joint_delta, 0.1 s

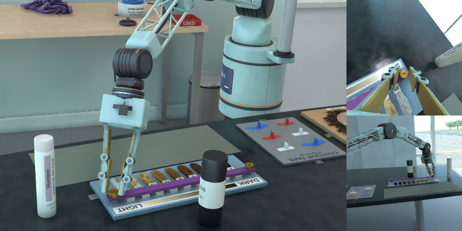R joints -45 71 45 11 37 -23, 862 898 66, 24 40 -89, 88 -48 2, 33. Torso joints 161. Camera 1169 2195 839, -31 -87 -39, -95 32 5

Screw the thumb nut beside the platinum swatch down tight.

R518520455585558328500
